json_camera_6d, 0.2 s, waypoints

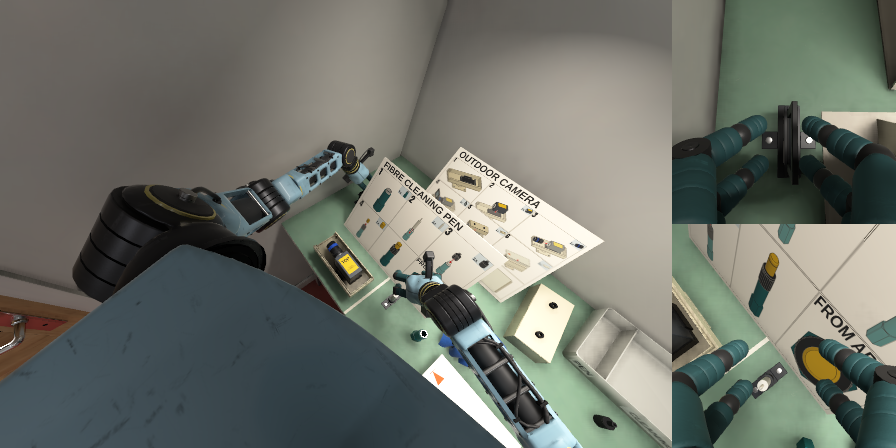R 207 153 611, 3 2 100, 100 2 -3, 54, tips 19 -35 131, 19 35 131, -19 35 131, -19 -35 131. L 112 -160 860, 44 23 87, 58 67 -47, 26, tips 18 21 131, 19 -21 131, -19 -21 131, -19 21 131. Base. Head 39 59. Camera 750, 0 -52 -85
{"right": {"position": [0.207, 0.153, 0.611], "rotation": [0.023, -1.000, 0.015, 0.999, 0.022, -0.029], "gripper": 0.054, "thumb": [0.019, -0.035, 0.131], "index": [0.019, 0.035, 0.131], "middle": [-0.019, 0.035, 0.131], "ring": [-0.019, -0.035, 0.131]}, "left": {"position": [0.112, -0.160, 0.860], "rotation": [0.687, -0.709, -0.159, 0.580, 0.667, -0.467], "gripper": 0.026, "thumb": [0.018, 0.021, 0.131], "index": [0.019, -0.021, 0.131], "middle": [-0.019, -0.021, 0.131], "ring": [-0.019, 0.021, 0.131]}, "base": [0.000, 0.000, 0.000], "head": [0.681, 1.023]}

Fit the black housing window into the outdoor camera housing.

{"right": {"position": [0.207, 0.153, 0.610], "rotation": [0.023, -1.000, 0.015, 0.999, 0.022, -0.029], "gripper": 0.054, "thumb": [0.019, -0.035, 0.131], "index": [0.019, 0.035, 0.131], "middle": [-0.019, 0.035, 0.131], "ring": [-0.019, -0.035, 0.131]}, "left": {"position": [0.113, -0.142, 0.870], "rotation": [0.687, -0.709, -0.158, 0.580, 0.667, -0.468], "gripper": 0.026, "thumb": [0.018, 0.022, 0.131], "index": [0.019, -0.022, 0.131], "middle": [-0.019, -0.021, 0.131], "ring": [-0.019, 0.021, 0.131]}, "base": [0.000, 0.000, 0.000], "head": [0.681, 1.023]}
